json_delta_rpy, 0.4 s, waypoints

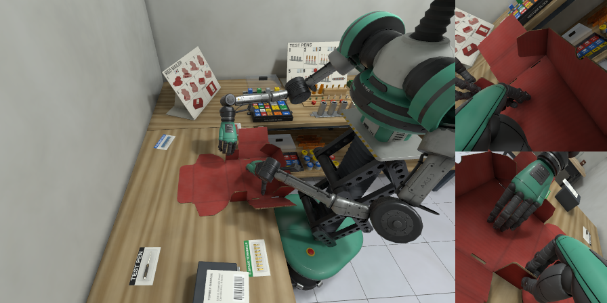R 524 -96 60, 8 1 -100, -5 100 0, 0, tips 15 39 124, 21 52 126, 4 53 125, -12 47 122, -28 49 109. L 410 38 14, 1 -2 -100, -8 100 -2, 96, tips 15 13 122, 21 -105 124, 2 -110 124, -13 -107 122, -28 -103 103. Base. Camera 565 583 713, -3 -72 -69, -100 5 -1

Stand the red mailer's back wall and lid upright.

{"right": {"position": {"x": -21.1, "y": 1.3, "z": 9.8}, "rotation": {"roll": -3.1, "pitch": -6.9, "yaw": -1.5}, "thumb": {"thumb_x": 1.2, "thumb_y": 11.4, "thumb_z": -4.2}, "index": {"index_x": -0.8, "index_y": -9.0, "index_z": -4.0}, "middle": {"middle_x": 0.2, "middle_y": -3.4, "middle_z": -1.5}, "ring": {"ring_x": 0.0, "ring_y": -0.1, "ring_z": 0.0}, "little": {"little_x": -0.4, "little_y": -0.3, "little_z": -0.2}}, "left": {"position": {"x": -1.0, "y": 0.8, "z": -12.7}, "rotation": {"roll": 1.6, "pitch": 0.8, "yaw": 0.4}, "grip": 0.95, "thumb": {"thumb_x": 1.0, "thumb_y": -6.9, "thumb_z": 2.1}, "index": {"index_x": 0.0, "index_y": 0.3, "index_z": 0.6}, "middle": {"middle_x": -0.6, "middle_y": 1.4, "middle_z": 2.3}, "ring": {"ring_x": 0.1, "ring_y": 0.6, "ring_z": 0.1}, "little": {"little_x": -0.2, "little_y": -1.3, "little_z": -0.4}}}
